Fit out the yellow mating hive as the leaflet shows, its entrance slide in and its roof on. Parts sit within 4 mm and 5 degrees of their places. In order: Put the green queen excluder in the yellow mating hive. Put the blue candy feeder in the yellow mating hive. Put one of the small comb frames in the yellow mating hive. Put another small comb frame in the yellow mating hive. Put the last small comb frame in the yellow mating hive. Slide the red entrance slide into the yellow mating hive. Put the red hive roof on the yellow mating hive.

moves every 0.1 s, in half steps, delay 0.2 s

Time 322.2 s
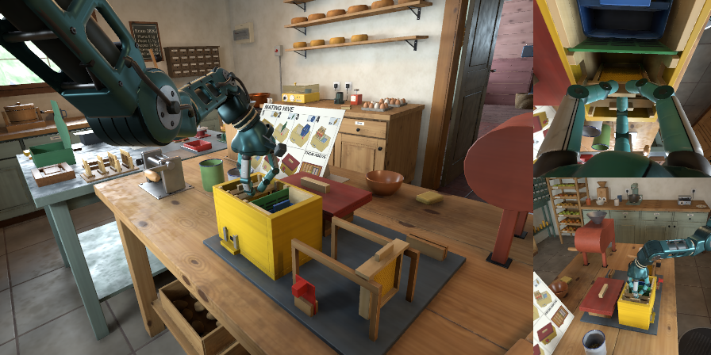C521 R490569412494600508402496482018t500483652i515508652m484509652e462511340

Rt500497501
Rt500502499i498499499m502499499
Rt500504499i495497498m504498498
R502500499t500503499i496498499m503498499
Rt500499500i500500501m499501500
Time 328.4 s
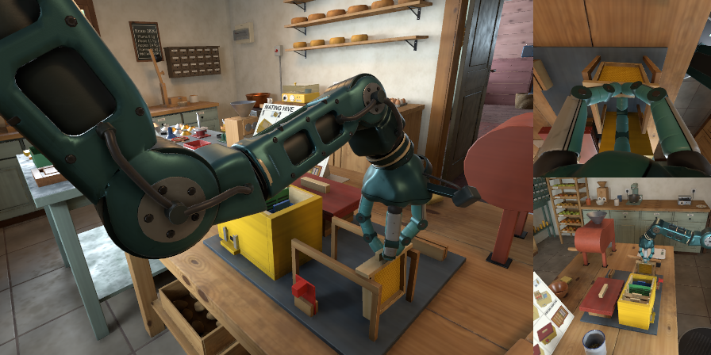C521 R546572348500600500402500481005t500490650i506504651m486508652e477525305

hold
R500472500
R500442500
R501418502
R501410502
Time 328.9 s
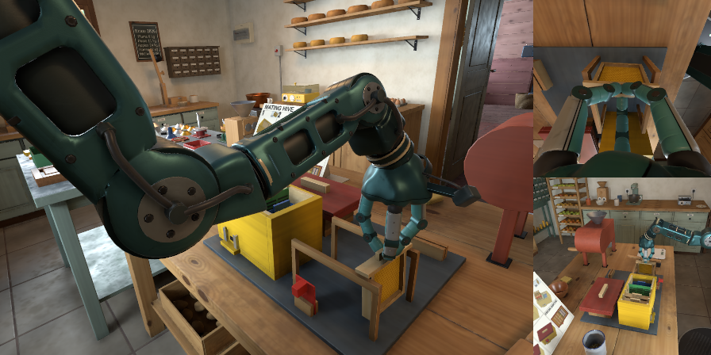C521 R546569348500600500402500481005t500490650i506504651m486508652e478525306

R501406502
R497408502
R488410511
R478412524
R460432544
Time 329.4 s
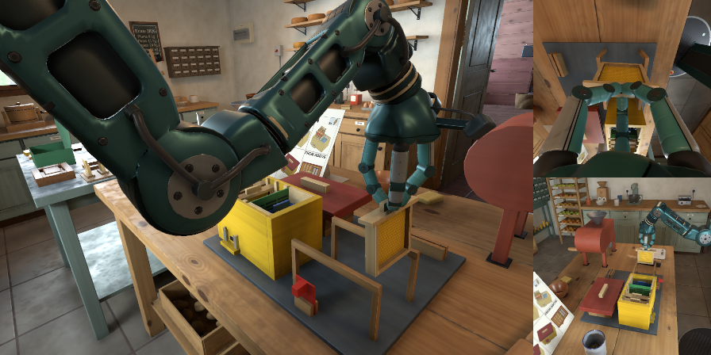C521 R546546349500600500402500481005t500490650i506504651m486508652e484521311

R443454564500500503500
R431478575
R426490582502502503500
R423500581
R424500583502502503500
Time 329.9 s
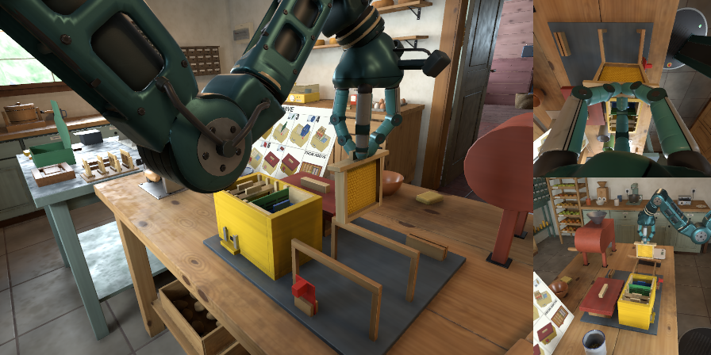C521 R533533363500600500402500481005t500490650i506504651m486508652e481517322

R426500582
R424500583502502503500
R423500581
R423500581
R425500580502502503500
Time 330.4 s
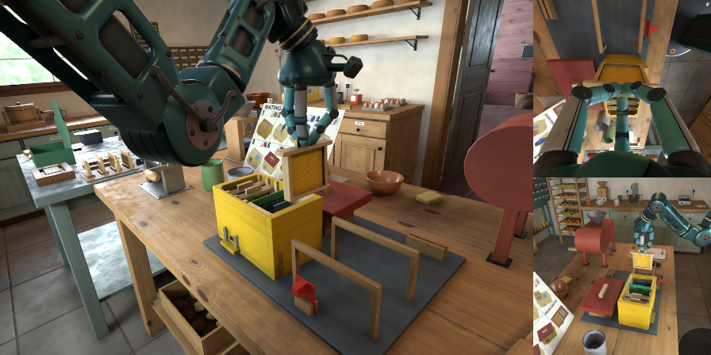C521 R514533384497600502401498483005t500490650i506504651m486508652e473513333

R428502578
R443518561504502502500
R462534540
R483528517
R495510506
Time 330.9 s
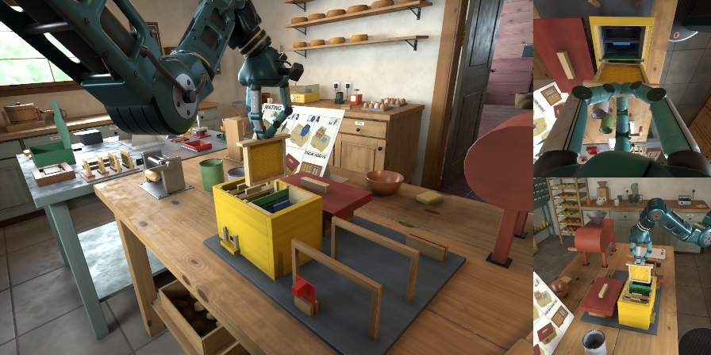C521 R497536403496600503401497484005t500490650i506504651m486508652e465508342

hold
hold
R500512500503496500500
R500528500506492501500
R500544500
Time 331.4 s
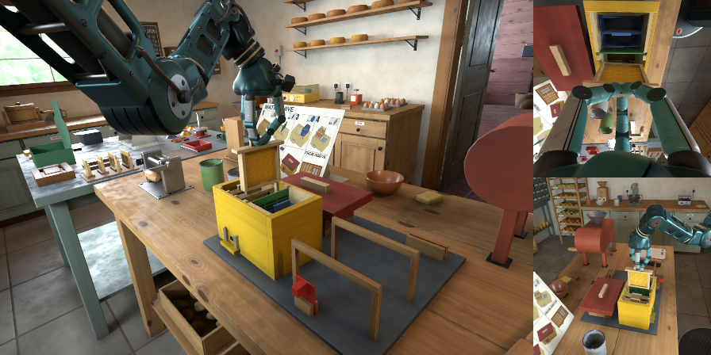C521 R495538404496600504401497484005t500490650i506504651m486508652e465509341

R500550500
R499564498500498500500
R500572500
R500572500
R500562500
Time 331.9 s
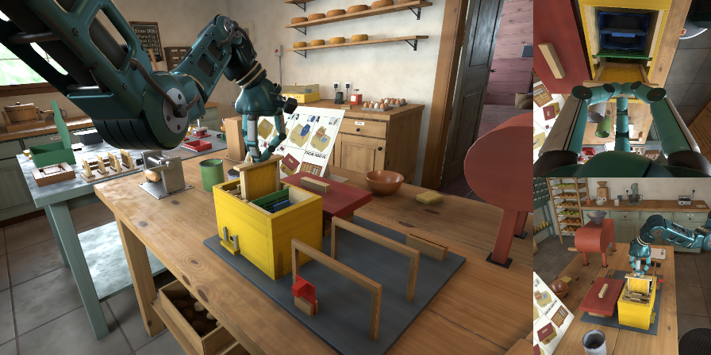C521 R495551404495600506402496480005t500490650i506504651m486508652e464513336

R499538498
hold
hold
hold
R500500500
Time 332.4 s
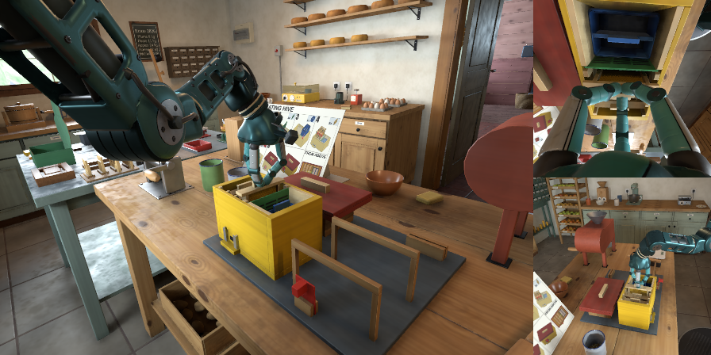C521 R495562405495600506402496480005t500490650i506504651m486508652e463515335

R501504502
R501508502
R502508499
R502510499
R500510500
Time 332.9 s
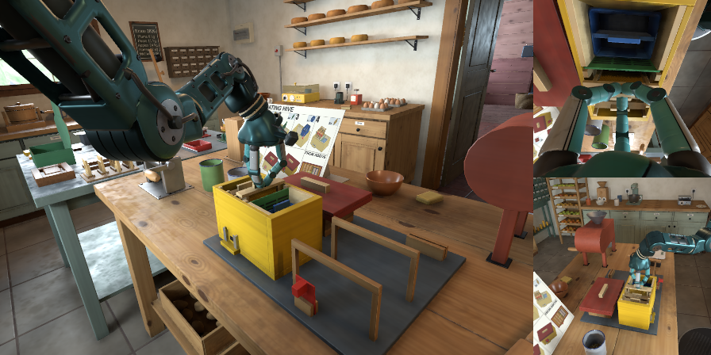C521 R495563405495600506402497480005t500490650i506504651m486508652e463515335

R500510500
R500510500
R499510498
R500510500
R500510500
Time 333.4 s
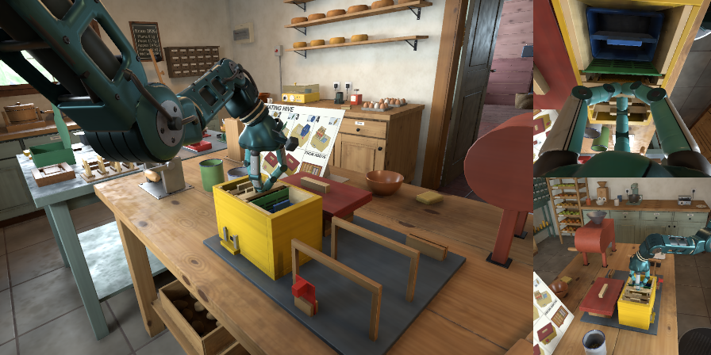C521 R495566405495600506402497480005t500490650i506504651m486508652e463515334

R500510500
R500510500
R500510500
R500510500
R499506498502502499500
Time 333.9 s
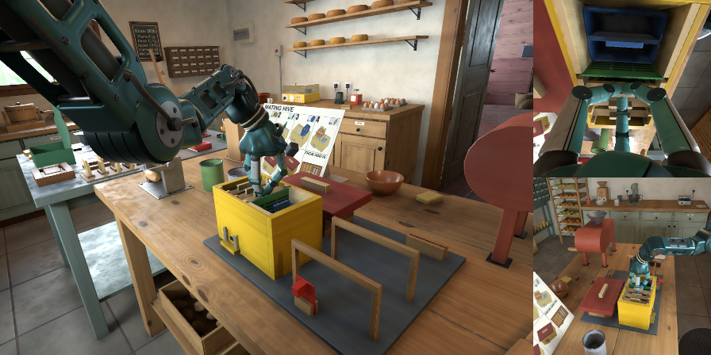C521 R495569405495600506402497480005t500490650i506504651m486508652e463515334

hold
R500500500500500500500
R500500500
hold
hold
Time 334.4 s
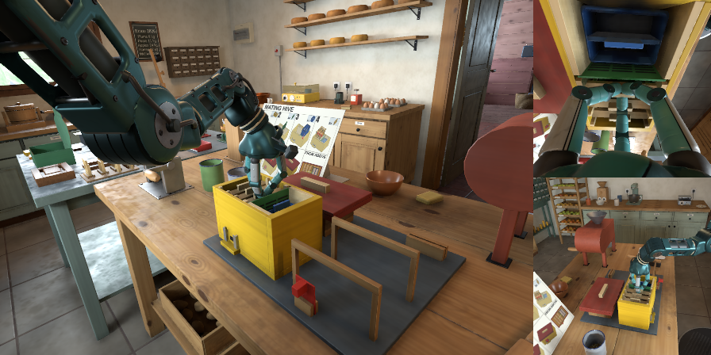C521 R495569405496600506402497480005t500490650i506503651m486508652e463515334

Rt500500499i496497497m509495496
Rt500496501i503502499m503498498
Rt500492502i509505501m499501500
Ri509505501
Rt500494502i509505502m499501500
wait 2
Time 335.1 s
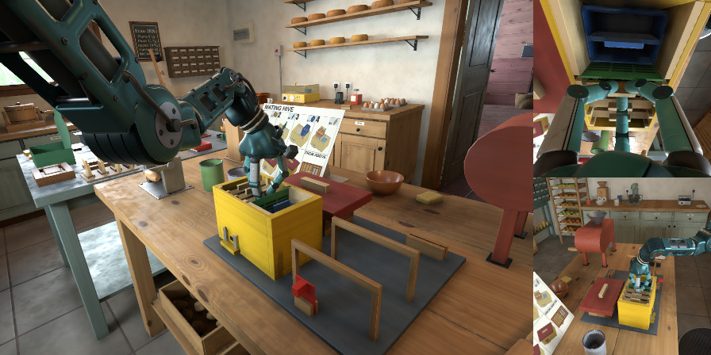C521 R495569405496600506402497480017t500483652i514508652m485509652e463515334

Ri503502501
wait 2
Rt500496501i505503501m498501500
R502500499
Rt500495501
R502500499
Rt500498500
hold
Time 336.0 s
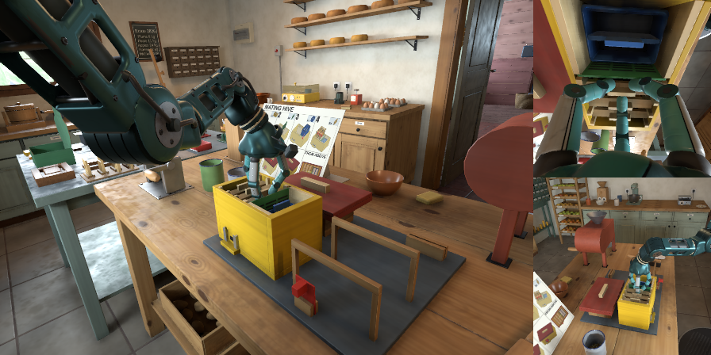C521 R495569405496600506402497481026t500477653i518510652m483510652e463515334

Rt500497500i505503501m497501500
Rt500499500i506503501
R502498499
Rt500501499i506503501
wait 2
Ri504502502
R500496497
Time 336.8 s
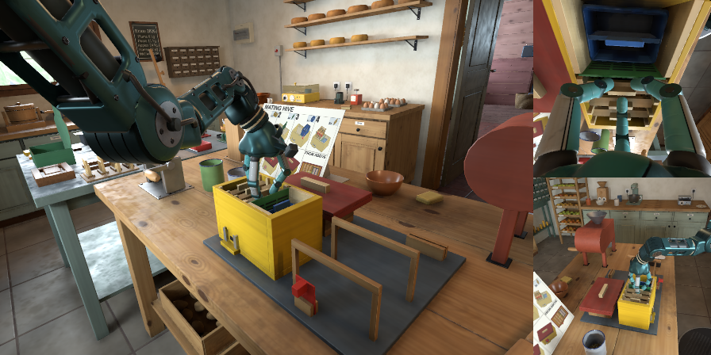C521 R495569405496600506402497481030t500477652i520512652m480511652e463515334

R500476497500502497500
R501454494500504497500t500501501i501500501
R505448479504512495500t500503499i494497497m504498498
R510458456506520491500t500506498i489494495m509495496
R516482427507522490500t500499500i498499499m500500501
R520502406506522491500t500498501m497502502
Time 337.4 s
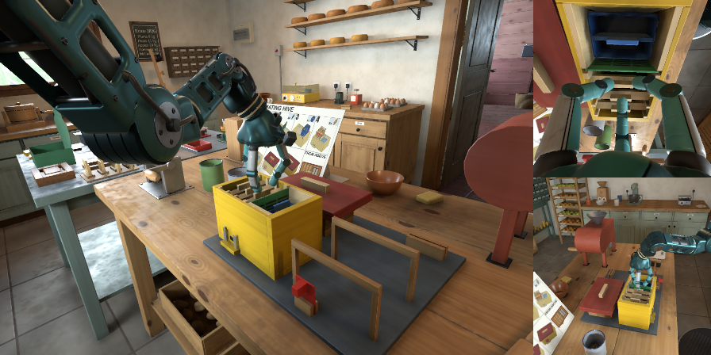C521 R496560402499600508401500486027t500479652i520511652m482511652e462517331

R524516393506522491500
R525518392507522490500
R525518392508522491500
R523518396507522492500
R523520396507522492500
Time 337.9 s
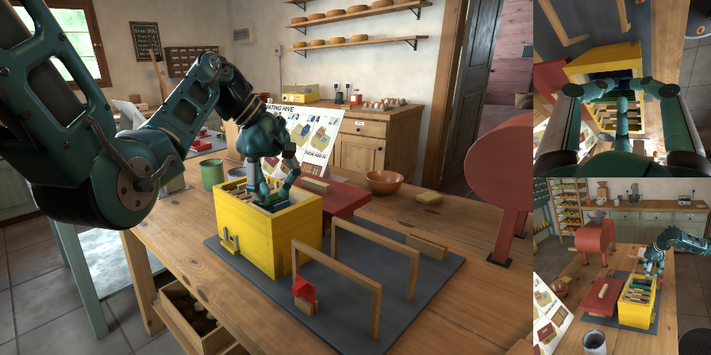C521 R502561378510598514401509506028t500478652i519511652m481511653e458528309

R523522396508522491500
R520538406510522490500
R516556421510522493500
R511566450510520493500
R504564475508516494500
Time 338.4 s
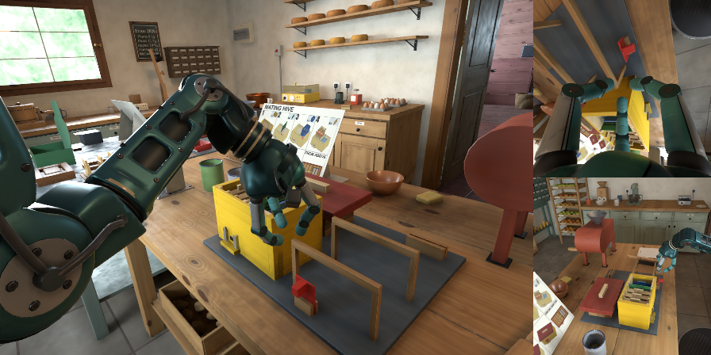C521 R507569352520596520405515527028t500478652i519511652m481511653e451532286

R501540492504510495500
R500516497
hold
hold
R500516500
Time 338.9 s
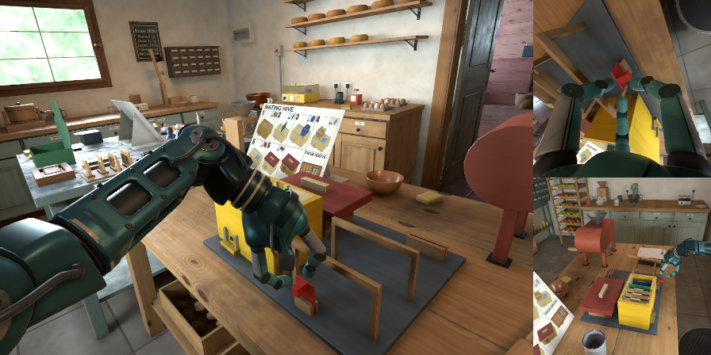C521 R508579347526594522408517537028t500478652i519511652m481511653e448532282

R500532503
R498540501
R498536501500498500500
R499534498
R502530499
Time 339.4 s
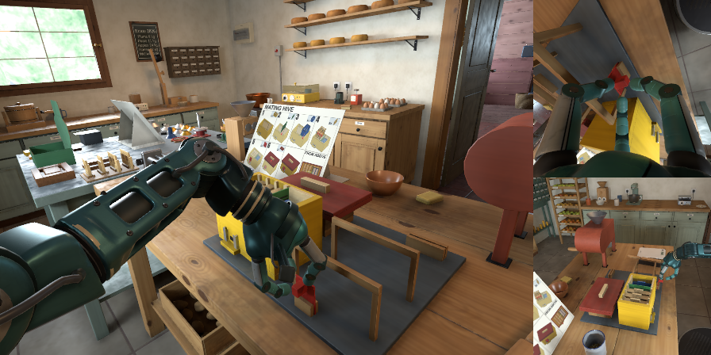C521 R508585347526594521408517536028t500478652i519511652m481511653e448532282

R502518499
R500506500
hold
Rt500503500i498499500m503498500
Rt500505500i496498500m505497500
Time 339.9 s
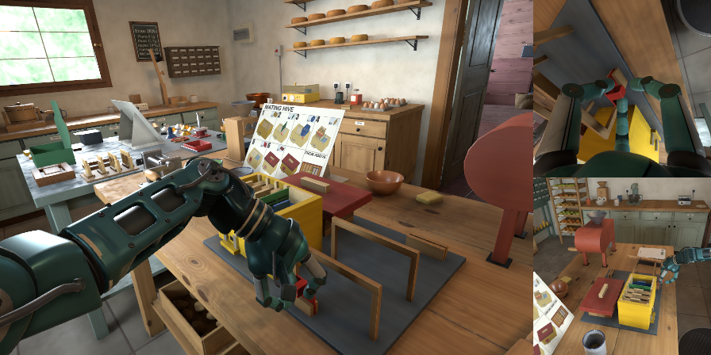C521 R508590347526594522408517536028t500478652i519511652m481511653e448532282

hold
Rt500505500i496498500m505497499
Rt500505500i496498500m505497499
Rt500505500i496498500m505497500
Rt500499500i496498500m500500499
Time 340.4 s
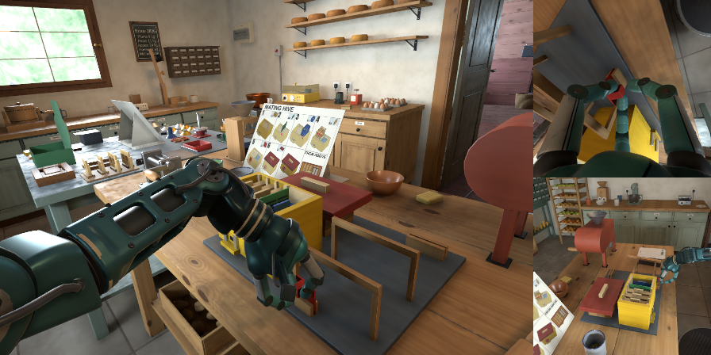C521 R508590347526594522408517536017t500484653i515509652m486508653e448532282

Ri496498500m500500499
Rt500499499i496498500
Ri496498500
Ri496498500
Ri496498500
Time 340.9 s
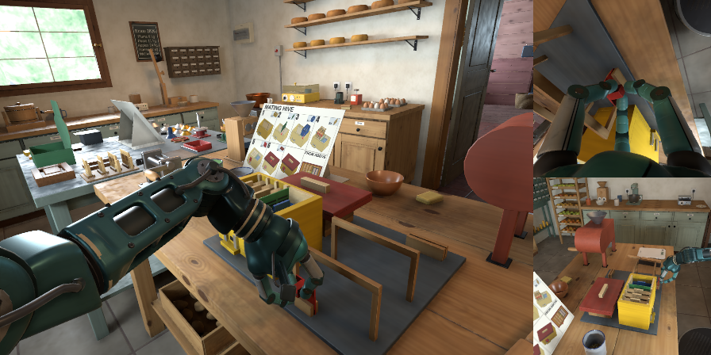C521 R508590347525594522408517536013t500483653i510505652m485508653e448532282

Ri496498500
Rt500502499i498499499m503498499
Rt500506498i494497496m507496497
Rt500507497i494496495m508495496
hold
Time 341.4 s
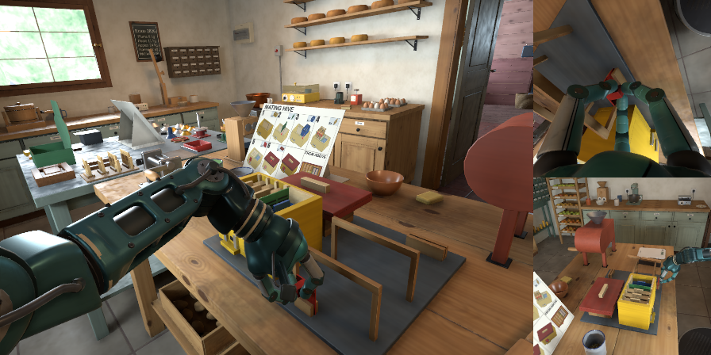C521 R508590347525594522408517536009t500484652i506503652m486508652e448532282

hold
R500474500
R500444500
R496418501498500501500
R484412502496500505500
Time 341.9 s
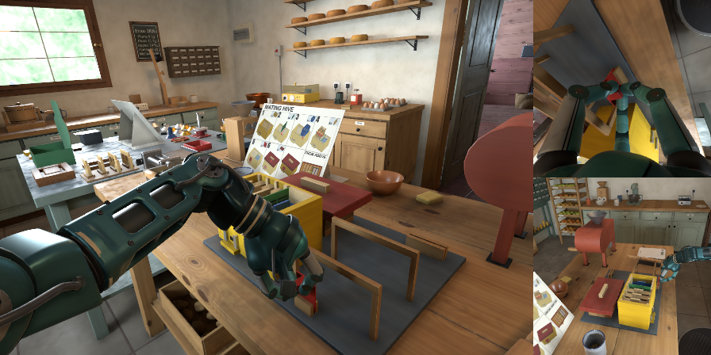C521 R508585347526594522408517536008t500485652i505503651m487508652e448532282

R453436507490492510500t500506498i494496497m509495496
R419472512482484513500t500507497i493496496m510495495
R400502516479476513500t500508496i492495495m511494494
R395516520483472510500
R395524520486470508500
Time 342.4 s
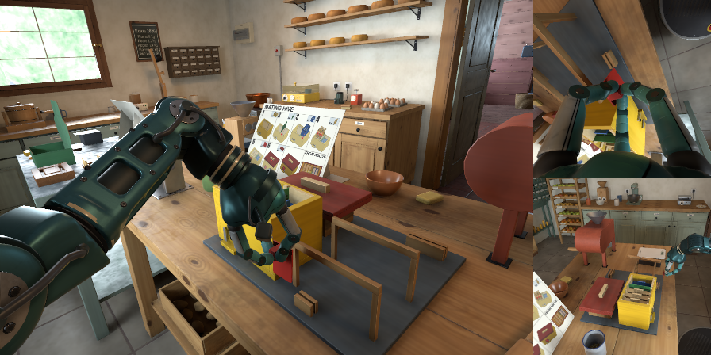C521 R494572349517598514404513525007t500485652i505503651m487507652e449532283

R398528523489470505500
R404530531492474503500
R408528543496480501500
R420522564502490499500
R436512579506502495500
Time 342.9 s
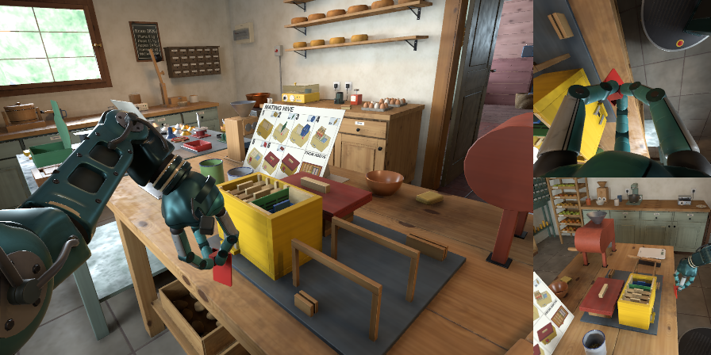C521 R469579356512599509401512502007t500485652i505503651m487507652e450532286

R460496594511514495500
R482480597514524495500
R503466599516530495500
R519458593517532493500
R533452585517532493500
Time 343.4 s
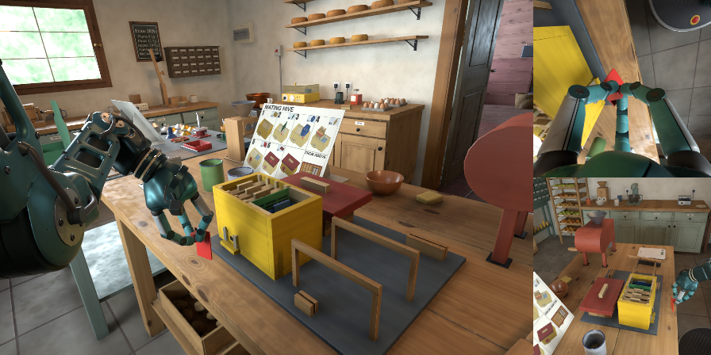C521 R460577379519597515403516516007t500485652i505503651m487507652e445529309

R538458576515530494500i493496496
R532496551510520497500
R521534525
R508538504
R503514500502500499500
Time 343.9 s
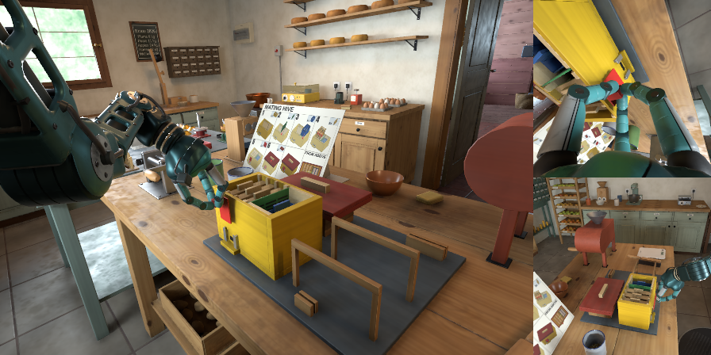C521 R468573396526594520409517537007t500485652i505503651m487507652e445522325

hold
hold
hold
R501504504
R502506506
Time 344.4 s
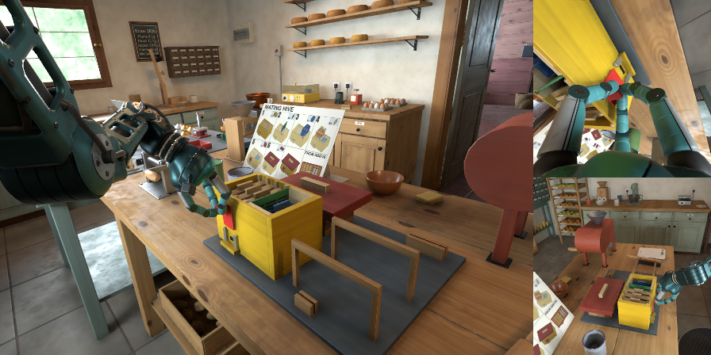C521 R468575396527594521409518538007t500485652i505503651m487507652e445522325

R505508506
R504510505
R502510503499502498500
R500510500
R498510501500500500500
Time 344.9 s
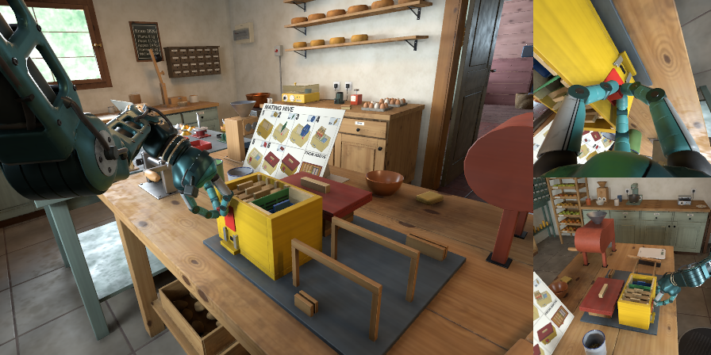C521 R469577397527594521409518538007t500485652i505503651m487507652e445521326

R500512500
R500512500
R499512498t500508496i494496497m512495494
R500510500
R500510500
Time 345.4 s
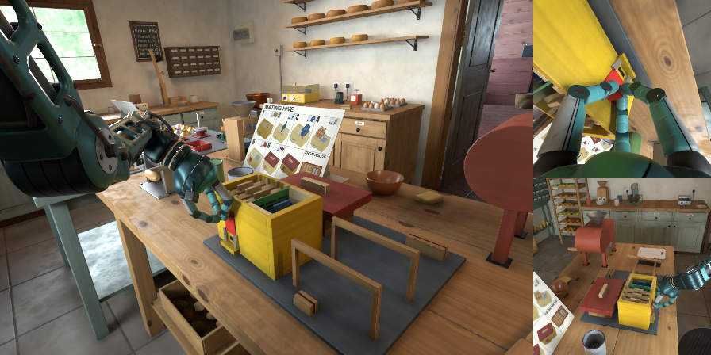C521 R469580397527594520409518538007t500485652i505503651m487507652e445521327

R500512500
R500512500
R500510500
R500510500m512495494
R500512500m512495494
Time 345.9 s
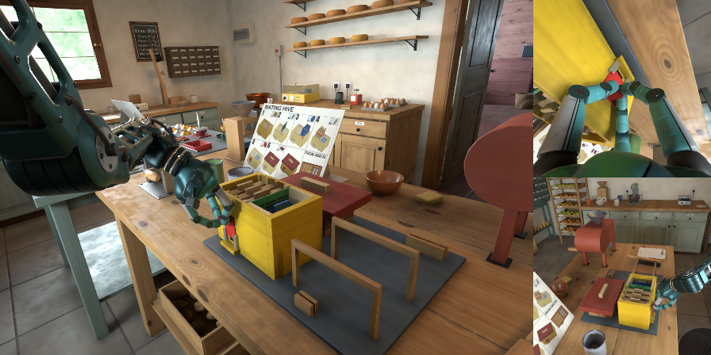C521 R469583397527594520409518538007t500485652i505503652m487507652e445521327

R500512500m512495494
R500510500m512495494
R500510500m512495494
R500510500m512495494
R500512500m512495494
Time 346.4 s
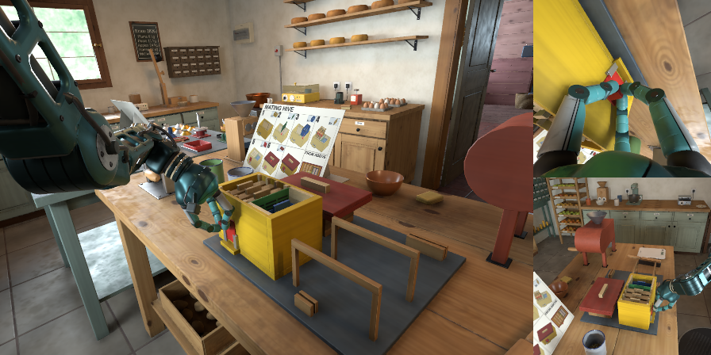C521 R469586397527594521409518538007t500485652i505503652m487507652e445520328

Rm512495493
Rm512495493
Rm512495494
Rm512495494
Rt500506497i496497497m509496496
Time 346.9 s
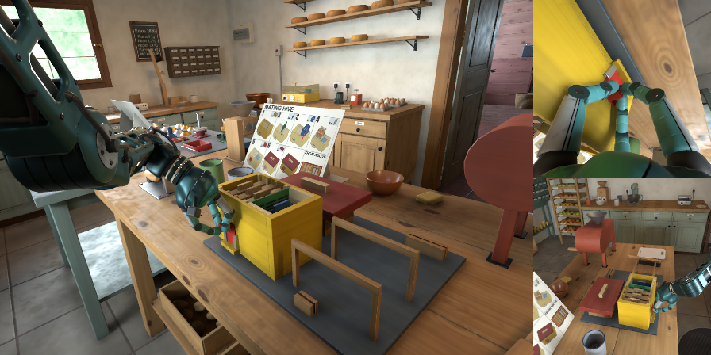C521 R469587397527594521409518538008t500484652i505503652m487508652e445520328

Rt500502499i498499499m503499499
Rt500499500i501500500m499500500
Rt500499500i501501500
Rt500498500i502501500m499501500
Rt500498500i503502500m498501500
Rt500497499
Rt500498499m498501499
Rt500500501i505503501m499500500
Rt500501501i507504501
Ri507504501
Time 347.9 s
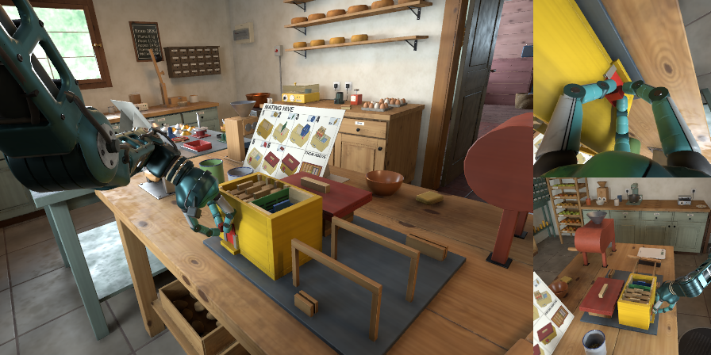C521 R469587397527594520409518538015t500480651i509505652m484509652e445520328

hold
hold
R498476497
R494450495
R492432493
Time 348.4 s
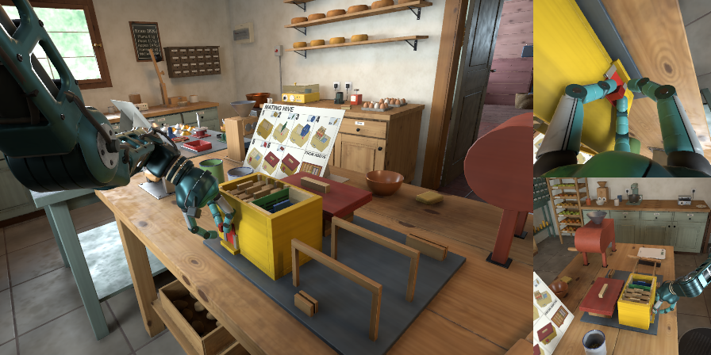C521 R469587397527594520409518538021t500481652i516509653m484509652e445520328

R492430493t500497500i503502499m497501500
R492430493498498501500t500491500i508504499m493504500
R494434495496492501500t500486500i512507500m488507500
R496444498494482502500
R501456502490470503500t500493500
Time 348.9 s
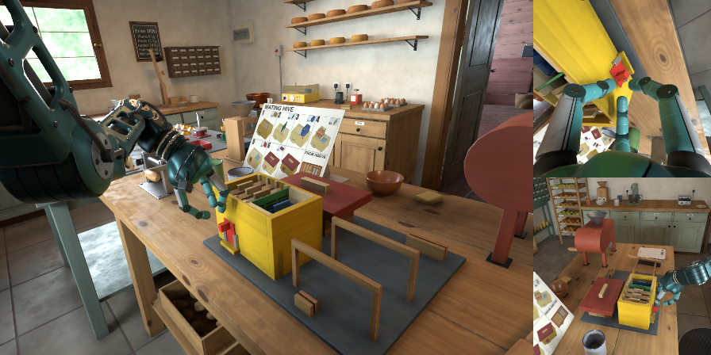C521 R467570395526594521409518537030t500476652i520512652m480512652e444522325

R515468514488464504500
R530480528488464507500
R541492539490464507500
R545498544492462506500
R546500543492462506500
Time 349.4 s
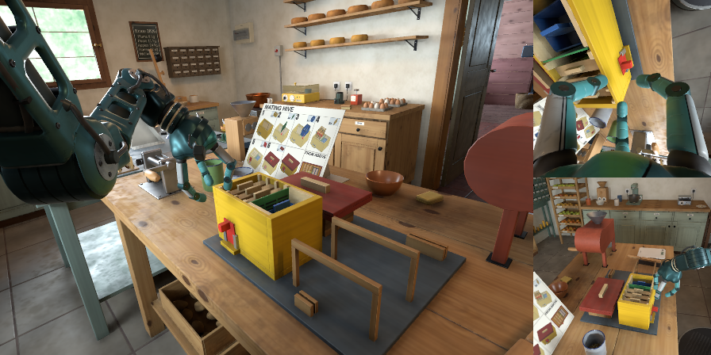C521 R470561399517597518402516509049t500467652i528516653m472516652e448521327

R546498543492464506500
R546498543495464506500
R545498544495462506500
R544498542496462508500
R545498544498462507500
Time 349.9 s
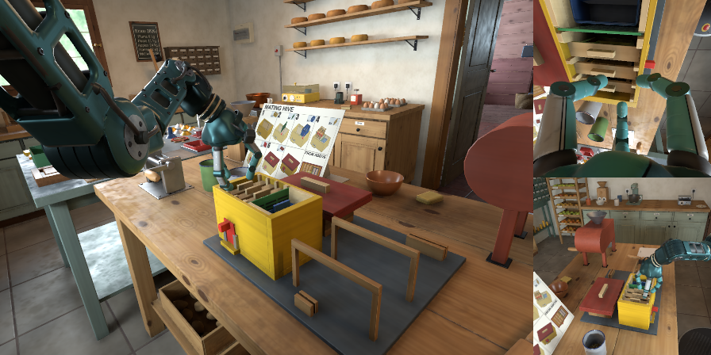C521 R482561410506599514404510475049t500467652i528516653m471516652e455517334

R546500543499462508500
R545500541499462508500
R544498540499464508500
R540498538500468507500
R525498524501480504500
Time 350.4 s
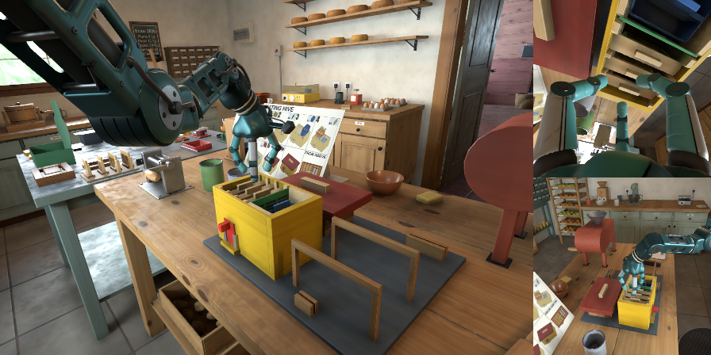C521 R493561421495599511417502444049t500467652i528516653m471516652e466508342

R509500508
hold
hold
hold
hold
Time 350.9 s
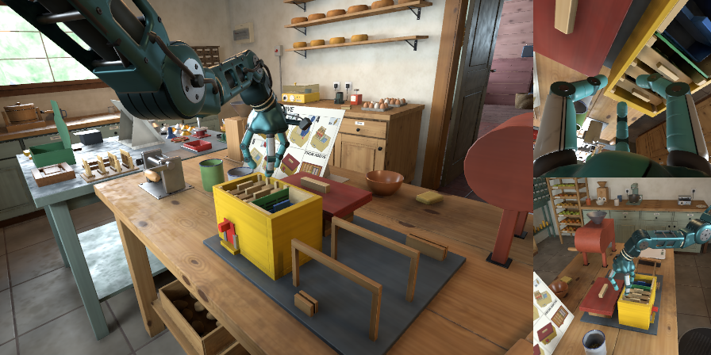C521 R497561425491599510425499434049t500467652i528516653m471516652e469504345

B504500500
B516500500
B533500500
B547500499
B554500499
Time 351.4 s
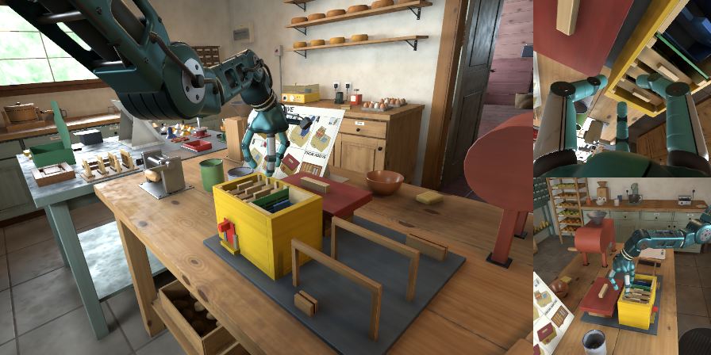C521 R500560426491599510424500435049t500467652i528516653m471516652e475504346

B554500499
B547500499
B533500500
B516500500
hold
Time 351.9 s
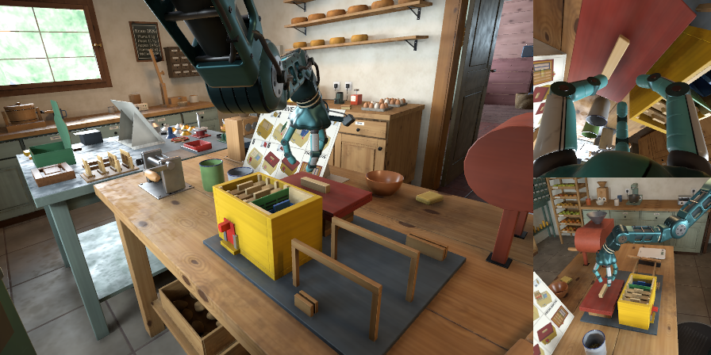C521 R527561433490599510424499435049t500467652i528516653m471516652e499504353

hold
hold
hold
hold
hold
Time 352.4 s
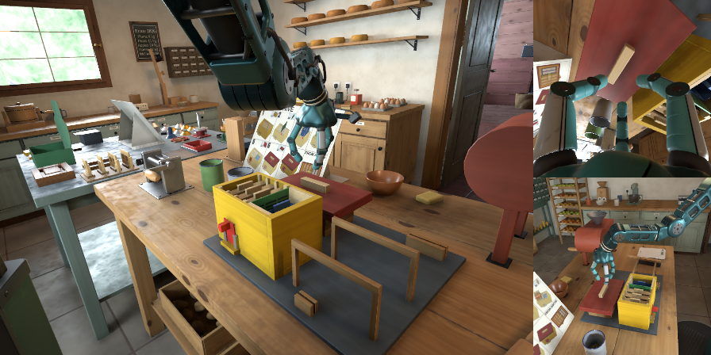C521 R527560433491599510424500435049t500467652i528516653m471516652e499504353

hold
hold
hold
hold
R500518500
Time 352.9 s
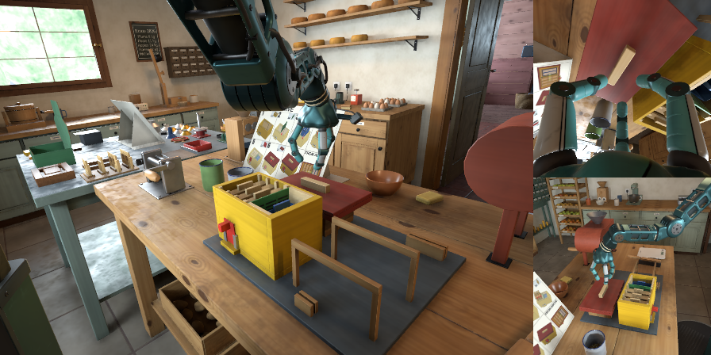C521 R528560433491599510424500435049t500467652i528516653m471516652e499504353

R497538500
R494550499
R494548499
R497544500
R500540500
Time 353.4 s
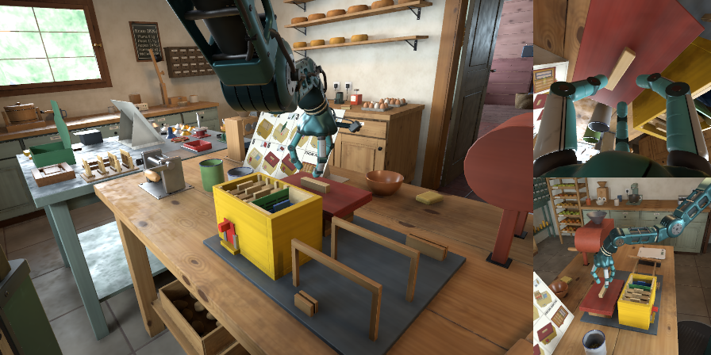C521 R527568433491599510424499435049t500467652i528516653m471516652e499504353

R500536500
R500532500
R500520500
R500506500
hold
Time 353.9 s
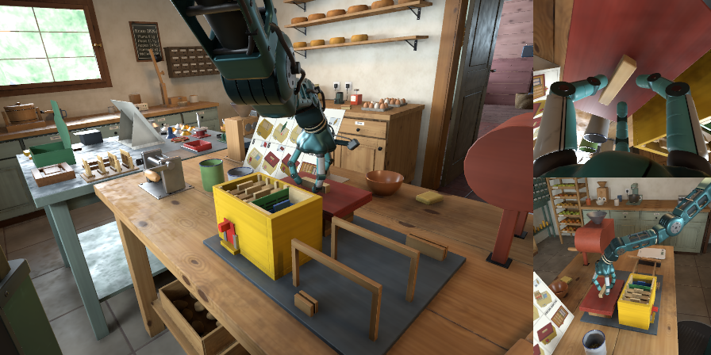C521 R527578433491599510424499435049t500467652i528516652m471516652e500502355

Rt500502500i498499500m502499500
Rt500505500i496498500m504498500
hold
Rt500501500i496498500m504498500
Rt500499500i496498500m504498500
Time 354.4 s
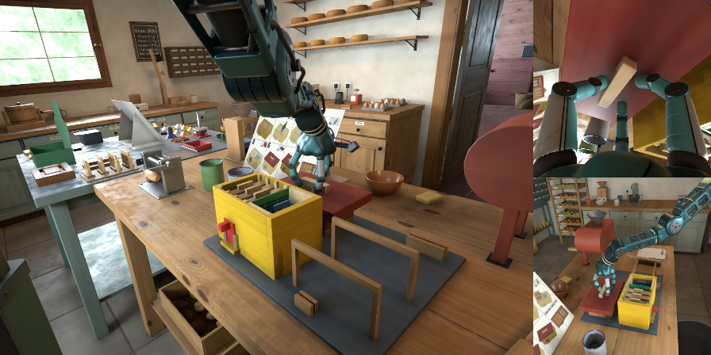C521 R527578433491599510424500435043t500469653i525515652m474515652e500502355

Ri496498500
Ri496498500m504498500
Ri496498500m504498500
Ri496498500
Ri496498500m504498500
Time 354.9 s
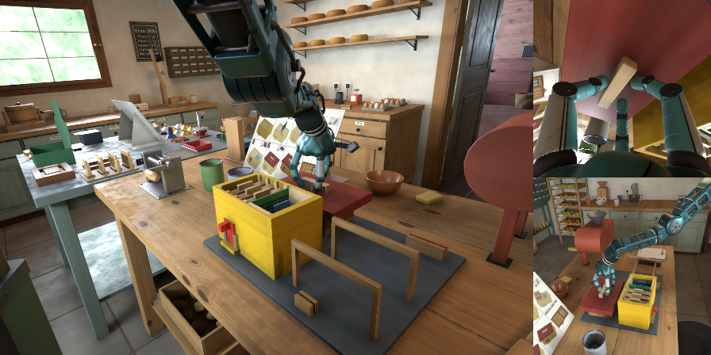C521 R527578433491599510424499435036t500468653i520512652m479512652e500502355

Ri496498500m504498500
Ri496498500m504498500
Ri496498500m504498500
Ri496498500m504498500
Ri496498500m504498500
